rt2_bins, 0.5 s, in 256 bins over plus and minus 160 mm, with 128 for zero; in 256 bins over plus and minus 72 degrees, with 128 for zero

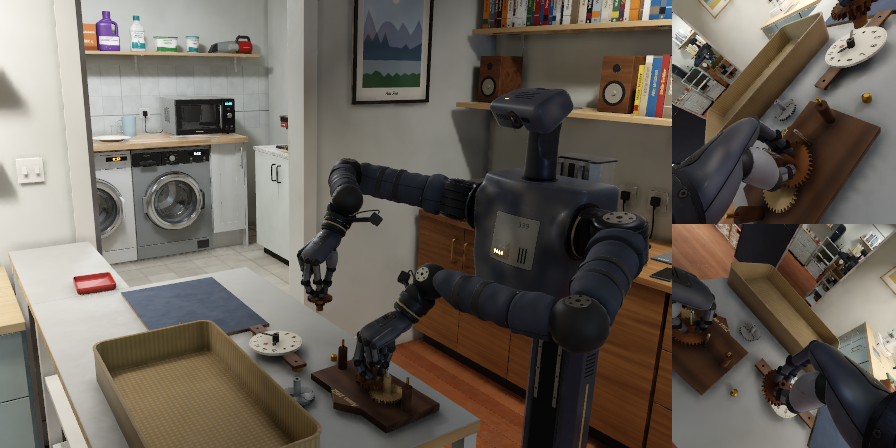R 512 -209 163, 0 0 -100, 97 25 0, 6, tips 14 35 124, 24 54 126, 6 58 125, -10 42 56, -22 41 51. L 513 -3 56, 4 -1 -100, -94 33 -4, 11, tips 14 -32 124, 24 -57 126, 6 -59 125, -10 -43 56, -22 -42 51. Base. Camera 1220 914 666, -54 -81 -25, -83 55 1

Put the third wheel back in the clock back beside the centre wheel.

0 128 128 128 128 128 128 255 128 128 128 128 128 128 128 128 128 128 128 128 128 128 128 128 128 174 128 128 128 116 129 142 128 128 110 128 128 111 128 128 130 132 128 130 132 128 128 128
